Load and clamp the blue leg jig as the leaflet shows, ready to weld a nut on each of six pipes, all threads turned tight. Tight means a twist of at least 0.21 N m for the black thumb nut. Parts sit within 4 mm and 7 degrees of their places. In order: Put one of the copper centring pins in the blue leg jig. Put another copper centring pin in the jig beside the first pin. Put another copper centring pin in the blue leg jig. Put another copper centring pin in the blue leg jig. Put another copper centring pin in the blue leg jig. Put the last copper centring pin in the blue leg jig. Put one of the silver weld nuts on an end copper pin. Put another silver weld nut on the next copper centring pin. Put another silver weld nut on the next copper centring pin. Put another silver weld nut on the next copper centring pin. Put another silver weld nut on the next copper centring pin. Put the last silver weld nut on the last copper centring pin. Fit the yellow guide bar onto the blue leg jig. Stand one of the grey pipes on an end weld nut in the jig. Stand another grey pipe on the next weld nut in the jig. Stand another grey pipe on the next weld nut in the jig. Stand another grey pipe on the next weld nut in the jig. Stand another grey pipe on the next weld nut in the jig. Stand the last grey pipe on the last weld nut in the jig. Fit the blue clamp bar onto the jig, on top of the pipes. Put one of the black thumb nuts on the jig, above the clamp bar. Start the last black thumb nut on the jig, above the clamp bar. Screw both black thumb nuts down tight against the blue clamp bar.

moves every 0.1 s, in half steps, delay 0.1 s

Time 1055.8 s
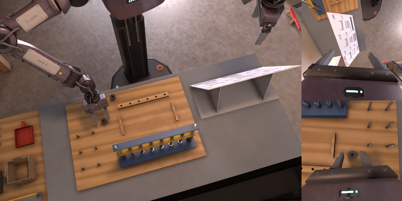C566 R429792348519587454407500462050e363673385 L585689400500600500505500600110e578612475

hold
hold
R500498500
R501498498
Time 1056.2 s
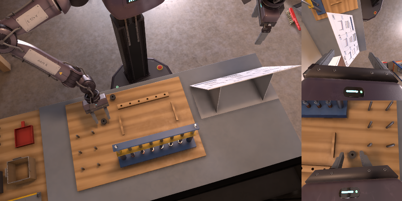C566 R429792348519587454407500462050e363673385 L585689400500600500505500600110e578612475

R502498499
R502498501
hold
hold
R498510501500502500490
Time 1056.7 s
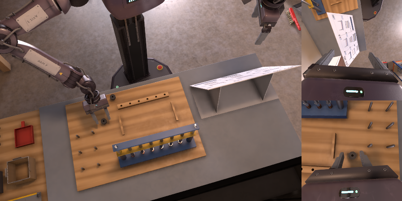C566 R429792347519587454407500462050e363673384 L585689400500600500505500600110e578612475

R498522501
R498528501
R499528502
R499520504
